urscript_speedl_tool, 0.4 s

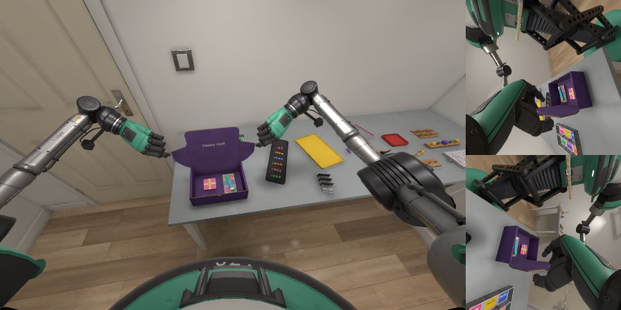R 107 410 435, -58 77 26, -41 -1 -91, 26, tips 15 18 124, 15 75 125, 7 44 74, -10 40 66, -21 39 60. L -248 407 379, 49 77 42, -66 1 75, 26, tips 15 -18 125, 15 -76 125, 6 -43 74, -10 -40 66, -21 -39 60. Base. Head 0 48. Camera 641, 0 75 66, 100 0 0

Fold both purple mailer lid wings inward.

speedl(in_tool([-0.001, -0.007, 0.070, 0.00, 0.00, 0.00]), a=5) # right
rq_move(205) # right
set_thumb([0.000, 0.011, 0.000]) # right
set_index([0.000, -0.008, 0.000]) # right
set_middle([0.000, 0.000, 0.000]) # right
set_ring([0.000, 0.000, 0.000]) # right
set_little([0.000, 0.000, 0.000]) # right
speedl(in_tool([-0.001, 0.022, 0.059, 0.00, 0.00, 0.00]), a=5) # left
rq_move(210) # left
set_thumb([0.001, -0.018, 0.000]) # left
set_index([0.000, 0.012, 0.001]) # left
set_middle([0.000, 0.000, 0.000]) # left
set_ring([0.000, 0.000, 0.000]) # left
set_little([0.000, 0.000, 0.000]) # left
set_base([0.000, 0.000, 0.000])
set_head([0.00, 0.00])
